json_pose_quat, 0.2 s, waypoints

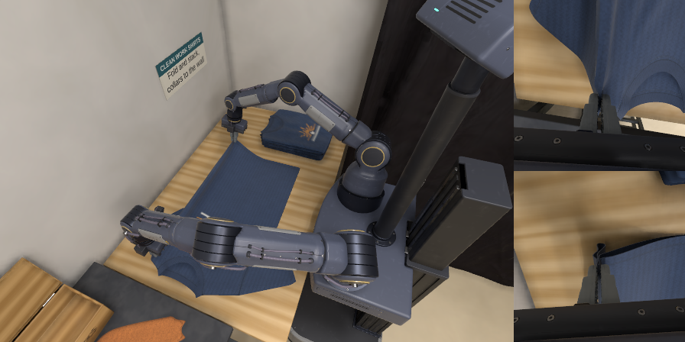R 665 -316 111, 14 0 -99, -99 0 -14, 4. L 665 313 112, 14 0 -99, -99 0 -14, 4. Base. Camera 138 555 980, 29 -61 -74, -92 -39 -5
{"right": {"position": [0.665, -0.316, 0.111], "rotation": [0.048, -0.704, 0.706, -0.048], "gripper": 0.004}, "left": {"position": [0.665, 0.313, 0.112], "rotation": [0.047, -0.705, 0.706, -0.050], "gripper": 0.004}, "base": [0.000, 0.000, 0.000]}

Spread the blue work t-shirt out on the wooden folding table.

{"right": {"position": [0.667, -0.316, 0.119], "rotation": [0.054, -0.704, 0.706, -0.055], "gripper": 0.002}, "left": {"position": [0.666, 0.313, 0.119], "rotation": [0.053, -0.705, 0.705, -0.056], "gripper": 0.006}}
